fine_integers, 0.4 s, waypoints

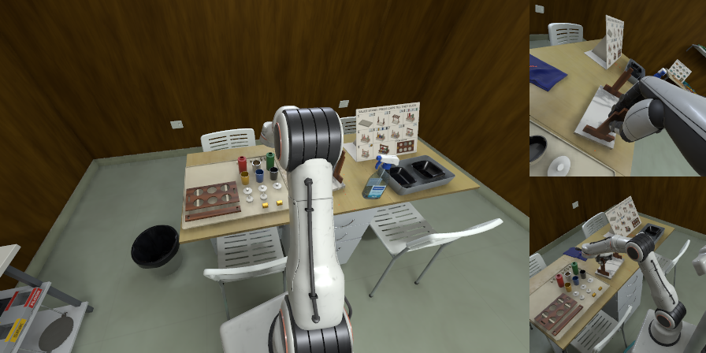R 610 -334 150, 3 -13 -99, -12 -99 13, 2, tips 21 52 176, 34 74 178, 10 77 177, -14 61 79, -31 60 72. Base. Head -24 43. Camera 18 123 794, 66 -29 -69, -40 -91 0
61047,-33389,14965,30086,-1720,504,186,2078,5229,17634,3354,7432,17839,968,7657,17709,-1413,6109,7905,-3118,5954,7174,0,0,0,-4166,7588

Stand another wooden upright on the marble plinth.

60982,-33467,14681,30063,-1701,410,0,2456,8338,16427,2941,5762,17143,812,6274,17019,-1434,6150,7875,-3054,5952,7173,-1,-23,-1,-4182,7586
